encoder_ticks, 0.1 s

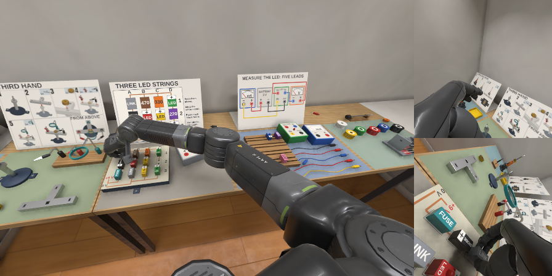R joints 77 0 -78 51 68 -44 -31, 639 101 52, 37 -8 -92, 28 96 2, 11, tips 14 33 124, 24 59 125, 7 59 125, -10 43 56, -22 41 51. L joints 62 74 -11 134 48 -95 99, 432 369 441, 77 -22 -60, -50 -79 -35, 96, tips 15 12 123, 21 -106 124, 4 -106 125, -13 -107 122, -28 -104 102. Torso joints 266. Base. Head -25 40. Camera 96 -35 561, 65 -33 -68, -43 -90 3
2919,2053,1155,2634,2823,1542,1697,11,14,33,124,24,59,125,7,59,125,-10,43,56,-22,41,51,2750,2894,1926,3575,2598,967,3177,96,15,12,123,21,-106,124,4,-106,125,-13,-107,122,-28,-104,102,266,0,0,2048,1758,2504

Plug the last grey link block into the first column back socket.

2898,2046,1151,2610,2825,1555,1677,0,23,83,91,19,33,111,4,34,110,-10,42,56,-21,42,51,2752,2892,1924,3572,2597,968,3175,96,15,12,123,21,-106,124,4,-106,125,-13,-107,122,-28,-104,102,265,0,0,2048,1760,2503
